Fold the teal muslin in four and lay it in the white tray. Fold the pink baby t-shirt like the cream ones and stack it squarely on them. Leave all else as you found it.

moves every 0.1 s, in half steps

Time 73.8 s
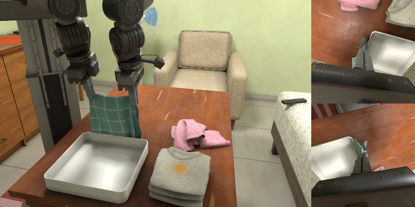C526 R450582430506596526524473593002e392493392 L486586421504598518476518405002e519485445

R495516469 L497514470
R494516467 L497514470501500497500
R494516467 L495514469
R494516467 L492514468502500499500
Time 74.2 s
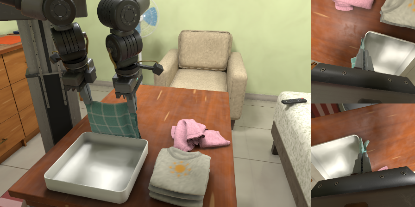C526 R449585424506597525523474594002e390494391 L485588415505598519477520405002e514487441

R493516470 L492516468
R493518470 L490518469
R492518472 L491518471
R492520472 L494520472499500498500
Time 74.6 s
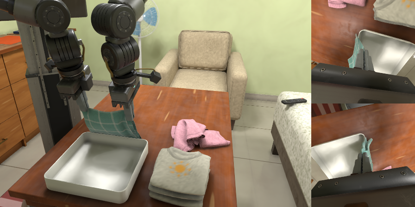C526 R447588418506597525523474594002e388496389 L484591409505598520477520405002e508490437

R492524472 L495522473
R493526474 L493522474499500498500
R493526474 L493524474496502497500
R496524475 L494524476
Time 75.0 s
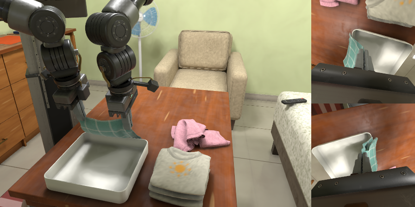C526 R446593412506597525523474594002e387499389 L482596403507598518477520405002e503493433

R495526478 L492524477
R495528478 L494526476499500498500
R494528476 L494526476496500497500
R494528476 L494526476
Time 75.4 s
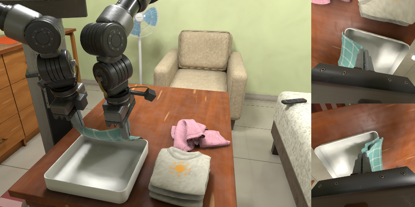C526 R445598407506597525523474594002e386502389 L481601398508598517477518404002e497497431

R494528476 L495526478496500497500
R494528476499500498500 L495526478496500497500
R495526478e499502498 L495524478496500497500
R495528478499498498500 L493526479496498500500
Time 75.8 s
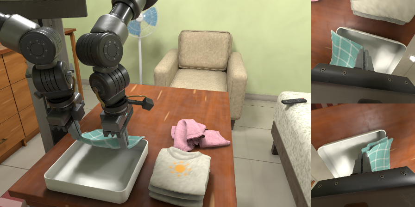C526 R443604402507597525523474594002e386505390 L480606393509598515477517404002e491502429

R495528478 L493526479496498500500
R492528477 L495526478495500498500
R495528478499500498500 L495526478495500498500
R495528478499498498500 L496526480496498500500
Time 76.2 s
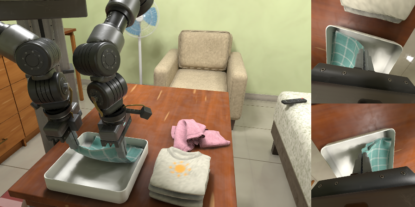C526 R442609398507597525522474594002e386508391 L479611389509599512478514403002e486506428

R495528478499498498500 L494526480496498500500
R495528478499498498500 L494526480493498499500
R495528478499498498500 L496524480
R495528478499498498500 L496526480496498500500
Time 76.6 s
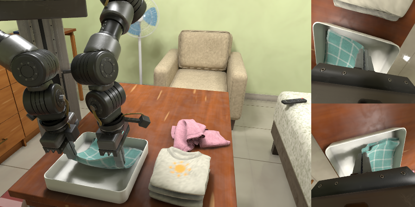C526 R441615392508597525519474595002e387512393 L478616385509599509480510403002e481511427

R495530478499498498500 L496524480494498501500
R494530476499496498500 L494524480494498501500
R495528478 L495524482496496500500
R496528480500496500500 L496524484496496500500
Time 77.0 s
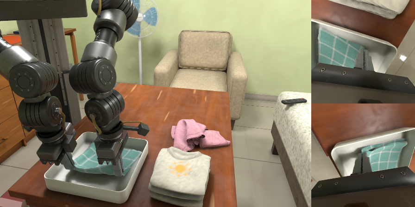C526 R440620388508597525517474595002e389516397 L477621381508600506482507402002e475516427

R497524481 L497522486
R499520485500498500500 L497518486497498499500
R498516488498498501500e514514522 L497514490
Re509508513 L499508494498498501500
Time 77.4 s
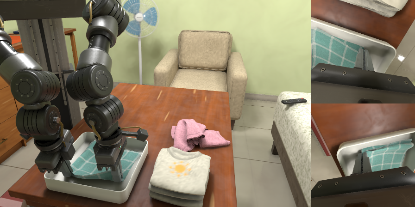C526 R439624385508597525515474595002e392521403 L476623379508600504484506401002e468521428

R501506497
hold
hold
hold
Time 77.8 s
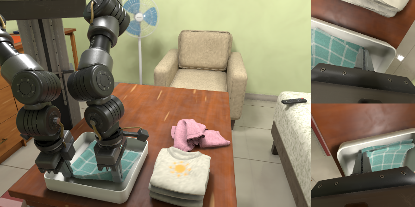C526 R439624385507597525515475596002e393522404 L476624379508600504484505401002e469521428

hold
R503502496
L500504496
hold
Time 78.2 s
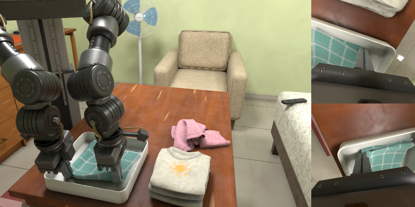C526 R439624385507597525515474596002e393522404 L476624379508600504484505401002e468521428

hold
R501504497
L499502498
hold
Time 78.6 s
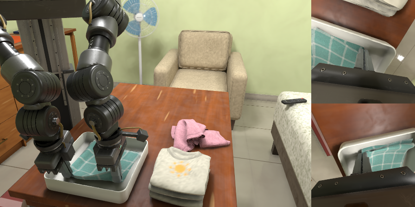C526 R439624384507597525515474596002e393522404 L476624379508600504484505401002e468521428

R501504497497500499500 L500504496
R501506493494500501500
R499506489492500502500 L497504495
R499506489490500503500 L499504494
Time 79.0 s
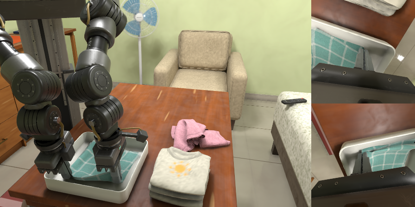C526 R439624384507597521515478596002e393522403 L476624378508600504484505401002e467522428

R499506489488500502500 L500506496497500499500
R499506489488500502500 L497506495
R500506487488500502500
R500504487488500502500 L497506495
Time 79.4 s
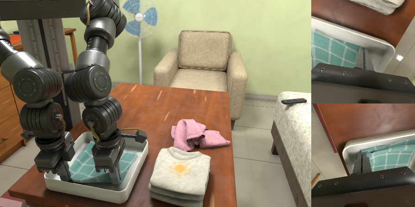C526 R438625381505599512515488598002e391521401 L475624378508600503484504401002e466522428

R499504489489500501500 L499506494498498501500
R500506491491500500500
R500506491491500500500 L500504496
hold
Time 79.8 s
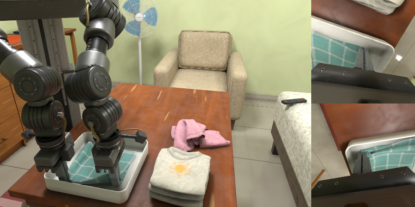C526 R438625379505600505515494599002e390520400 L475624377507600502485503401002e466522428

hold
hold
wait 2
R500504500500500500512 L500506496500500500514
R500504500500498500516 L500506496500502500524
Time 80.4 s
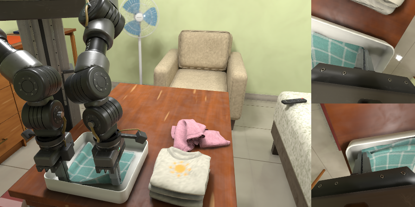C526 R438625379505600505515494599002e390520399 L475625377508600502485503401003e465523428

hold
hold
hold
L501502497
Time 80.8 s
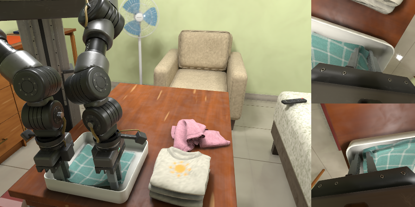C526 R438625379505600505514494599018e390520399 L475625377508600502484503401026e465523428

R500496500 L500498496
R502490499 L500492491498500501500
R501486497498502501500 L497486486496500502500
R501482497496502502500 L497482481494500501503
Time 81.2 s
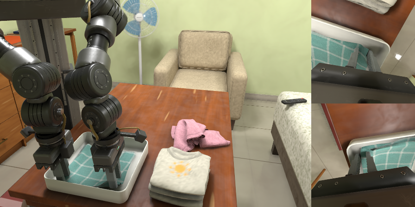C526 R438622379504600504515495599018e389518398 L475622375507600500484501401026e467521427

R500478496495500503500 L497478481494500501500
R500474496494500501500 L495474482
R500468500496500500500 L496470484496500500500
R500462500496500500500 L496464488496500500500
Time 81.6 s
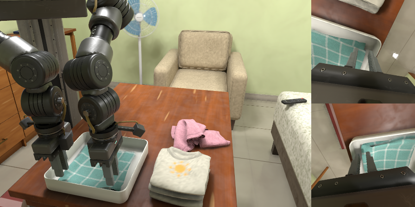C526 R438616379504600500515499599018e387513393 L474616372507600496484498401029e472515426

R500458500 L499456494
R503458505 L501456502
R502462508 L504464507
R503470510 L503470510
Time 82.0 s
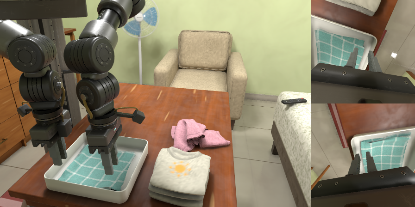C526 R438607380504600499515501599018e385506389 L474607372507600496484497401029e481507426

R501484506 L502484508
hold
hold
hold
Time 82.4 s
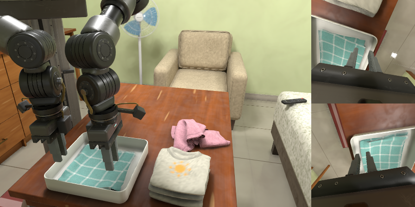C526 R438605380504600499515500599018e384504388 L474605373507600496484497401029e483505426

B500500503
B500500514
B500500529
R504502503 L505502502 B500500544
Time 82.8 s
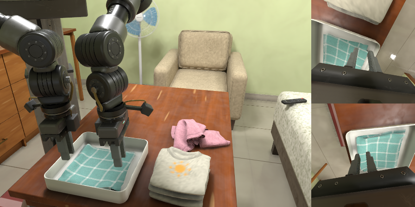C526 R445605383504600500510500600018e389504389 L481605378507600496490497401029e486505430

R506502503 B500500556
B500500565
L501502502 B500500570
B500500573
